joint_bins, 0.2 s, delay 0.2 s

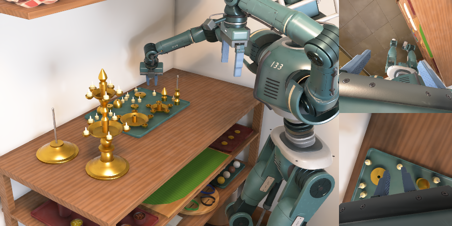R joints 97 70 -123 64 -101 71 101, 427 -663 81, -9 -39 -92, -98 20 1, 27. L joints 154 38 -110 103 -38 102 -118, 316 156 468, 0 0 -100, 0 -100 0, 110. Torso joints 449. Base. Camera 738 1327 921, -18 -88 -45, -98 19 2

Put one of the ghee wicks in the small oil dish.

127 127 128 126 129 128 129 62 128 128 128 128 128 128 128 255 128 128 128 128
